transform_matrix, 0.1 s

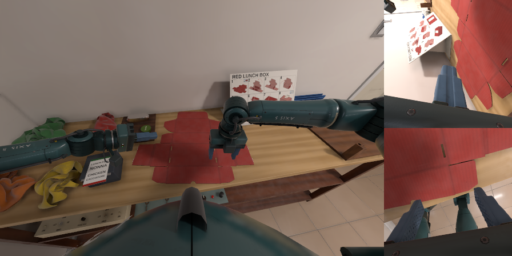R 389 -115 928, -1 1 -100, 0 -100 -1, 76. L 443 146 981, 45 -83 -34, 11 43 -90, 0. Base. Head 0 44. Camera 111 0 1341, 72 0 -69, 0 -100 0
right matrix: 1.000 0.000 -0.008 0.389 0.000 -1.000 0.009 -0.115 -0.008 -0.009 -1.000 0.928; gripper: 0.076
left matrix: -0.886 0.112 0.450 0.443 -0.366 0.425 -0.828 0.146 -0.284 -0.898 -0.336 0.981; gripper: 0.000
base: 0.000 0.000 0.000
head: -0.001 0.766

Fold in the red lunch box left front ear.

left matrix: -0.836 0.437 0.331 0.430 -0.088 0.489 -0.868 0.147 -0.541 -0.755 -0.371 0.974
